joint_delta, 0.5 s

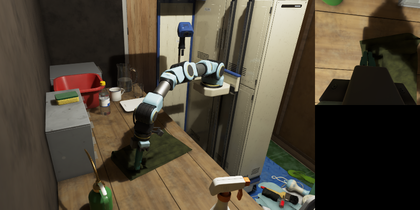R joints 62 74 24 35 -32 67 44, 580 -792 41, -1 -18 -98, -100 0 1, 3. Torso joints 613. Camera 1288 -1018 676, -82 37 -43, 40 92 1

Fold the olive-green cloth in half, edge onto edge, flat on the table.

R527469511552515460601503 T501
